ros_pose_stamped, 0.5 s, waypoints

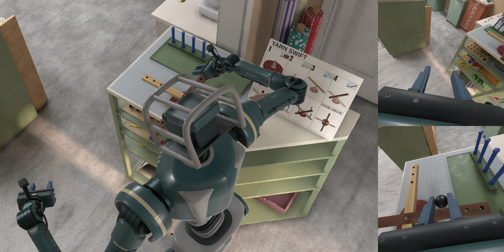R 453 -504 139, 76 13 -64, 17 -98 0, 27. L 449 326 224, 64 -52 -56, -64 -77 -1, 46. Base. Camera -410 543 1598, 38 -44 -81, -75 -66 1
right_pose: {position: {x: 0.4535, y: -0.5038, z: 0.1389}, orientation: {x: -0.902, y: -0.079, z: -0.422, w: 0.035}}
right_gripper: {position: 0.0268}
left_pose: {position: {x: 0.4487, y: 0.3256, z: 0.2241}, orientation: {x: 0.831, y: -0.301, z: 0.441, w: 0.153}}
left_gripper: {position: 0.0465}
base: {forward: 0.0000, left: 0.0000, turn_left: 0.000}

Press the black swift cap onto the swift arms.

right_pose: {position: {x: 0.4263, y: -0.4019, z: 0.1365}, orientation: {x: -0.897, y: -0.124, z: -0.421, w: 0.053}}
right_gripper: {position: 0.0011}
left_pose: {position: {x: 0.4487, y: 0.3256, z: 0.2245}, orientation: {x: 0.831, y: -0.301, z: 0.442, w: 0.153}}
